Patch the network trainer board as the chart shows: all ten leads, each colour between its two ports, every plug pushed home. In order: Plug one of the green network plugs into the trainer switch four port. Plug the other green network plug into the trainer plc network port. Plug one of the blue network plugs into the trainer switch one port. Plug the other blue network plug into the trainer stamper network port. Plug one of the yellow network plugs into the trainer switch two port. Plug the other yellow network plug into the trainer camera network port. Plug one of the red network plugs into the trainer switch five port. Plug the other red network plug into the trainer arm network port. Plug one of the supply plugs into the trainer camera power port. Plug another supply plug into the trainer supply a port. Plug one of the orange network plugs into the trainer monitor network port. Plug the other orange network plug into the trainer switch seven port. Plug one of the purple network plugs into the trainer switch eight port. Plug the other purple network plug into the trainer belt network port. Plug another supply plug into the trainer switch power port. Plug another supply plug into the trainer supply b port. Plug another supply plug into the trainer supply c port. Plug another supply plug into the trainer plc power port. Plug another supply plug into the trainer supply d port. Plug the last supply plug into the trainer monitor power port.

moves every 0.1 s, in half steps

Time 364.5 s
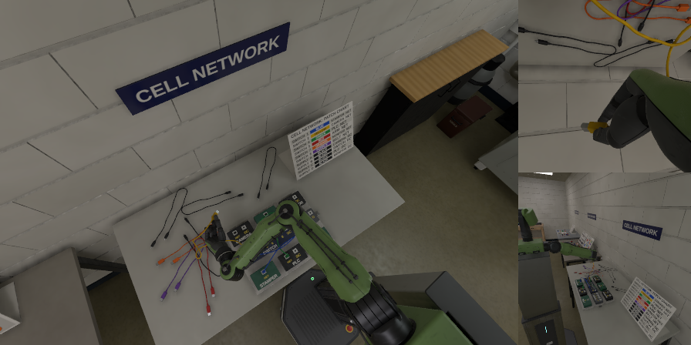C565 R460745312486480597441580508002t515533625i516555626m506545563r490543555e531706305

R517512506486528519500
R518514504486528519500
R516516504486528519500
R516516504486528519500
R514516504488528519500
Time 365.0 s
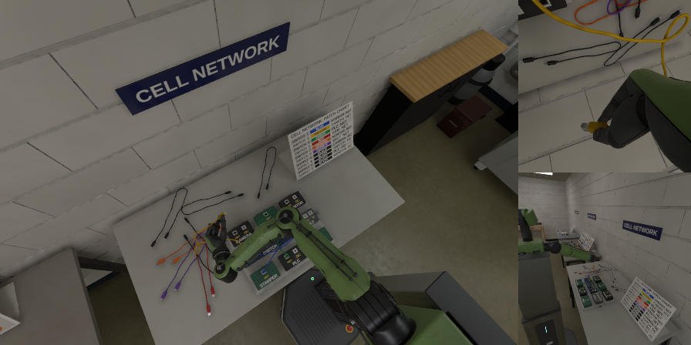C565 R465750314515493599430570515002t515533625i516555626m506545563r490543555e531714301

R512516501488530519500
R510516501488530519500
R508516501490530519500
R506518501490530519500
R506516501490530519500
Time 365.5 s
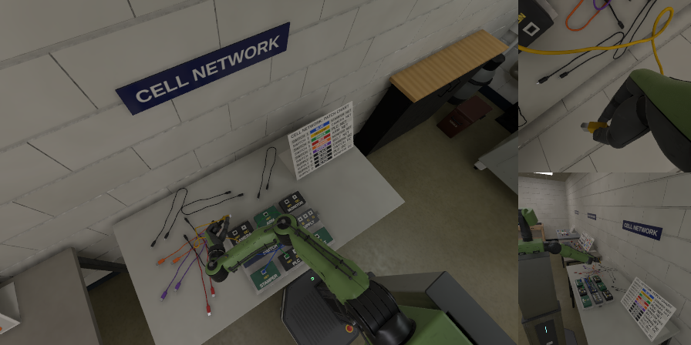C565 R469755314542509590425559529002t515533625i516555626m506545563r490543555e529720295

R504516500492530517500
R504516500492530517500
R502518498492530517500
R502518498494530519500
R502518498494530517500
